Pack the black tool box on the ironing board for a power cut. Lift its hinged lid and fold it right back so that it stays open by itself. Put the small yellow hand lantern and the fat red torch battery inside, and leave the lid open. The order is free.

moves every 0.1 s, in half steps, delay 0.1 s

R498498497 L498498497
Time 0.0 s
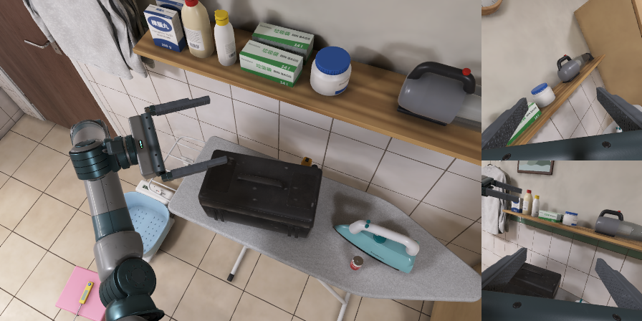C559 R530698274501507600600496499128e549761161 L474670370596507528524532408128e375722403

R498494497 L498494497
R498486497e500490500 L498486497e500488500
R498472497e500476500 L498472497e500474500
R498456497e500460500 L498456497e500458500
R498442497e501446502 L498442497e496442498
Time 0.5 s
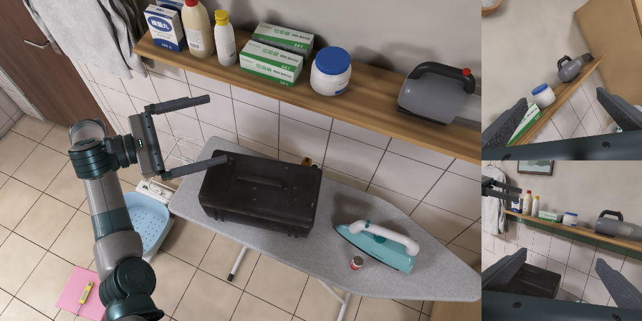C559 R530695274501507600600496499128e549757161 L474668370596507528524532408128e375719403

R498432497e502436503 L497430495e490432495
R498432497e502438503 L497432495e492432495
R498432497e501438502 L497432495e495434496
R498436497e500440500 L498436497e500438500
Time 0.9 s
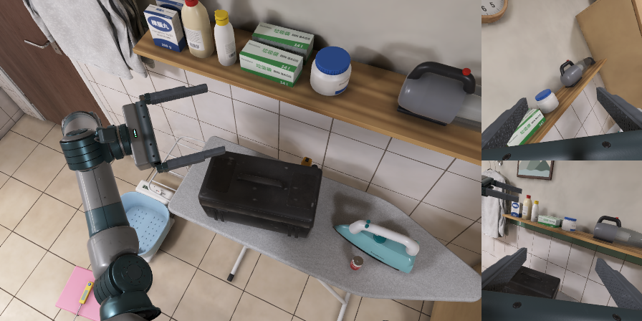C559 R530685274501507600600496499128e550747161 L474658370596507528524532408128e373708402

R498438497e500442500 L498436497e503440501
R498442497e499446498 L498442497e503444501
R498440497e500444500 L498440497e500442500
R498440497e500444500 L498440497e500442500
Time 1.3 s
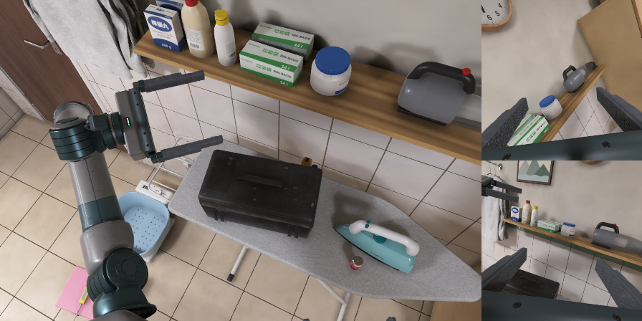C559 R530676274501507600600496499128e550738161 L474649370596507528524532408128e373699402

R498440497e500444500 L498440497e500442500
R498442497e500446500 L498440497e500442500
R498442497e500446500 L498440497e500442500
R498442497e500446500 L498440497e501444502
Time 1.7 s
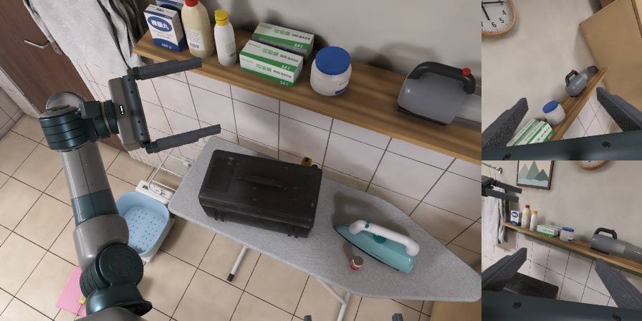C559 R530667274501507600600496499128e550729161 L474640370596507528524532408128e373690402

R498442497e500446500 L498442497e503444501
R497448495e497452499 L498448497e507450503
R497458495e495462496 L498458497e514462508
hold
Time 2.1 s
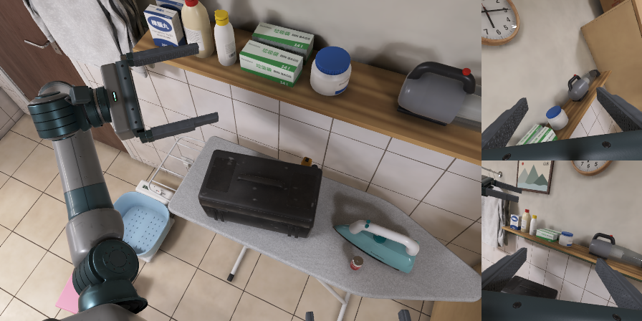C559 R530658274501507600600496499128e550721161 L474631370596507528524532408128e374682403

hold
hold
hold
hold
